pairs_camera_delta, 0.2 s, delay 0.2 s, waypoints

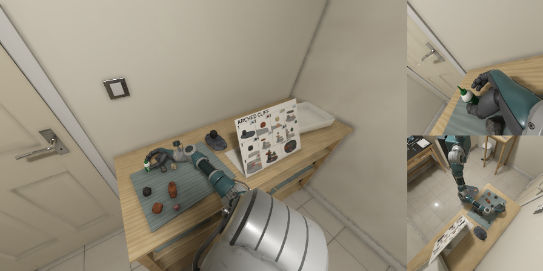R -270 141 776, -77 62 -14, -55 -55 63, 39, tips 15 21 124, 24 74 125, 6 75 125, -10 40 65, -21 39 59. Base. Head -57 41. Camera 671, 0 -75 -66

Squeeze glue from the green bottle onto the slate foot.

position x=-9 y=+5 z=-3 rotation rx=+0.0 ry=+0.1 rz=+0.0 grip=+2 thumb thumb_x=+0 thumb_y=+0 thumb_z=+0 index index_x=+0 index_y=-1 index_z=+0 middle middle_x=+0 middle_y=-2 middle_z=+0 ring ring_x=+0 ring_y=+0 ring_z=+1 little little_x=+0 little_y=+0 little_z=+0 | base forward=+0 left=+0 turn_left=+0.0 | head pan=+0.1 tilt=+0.0
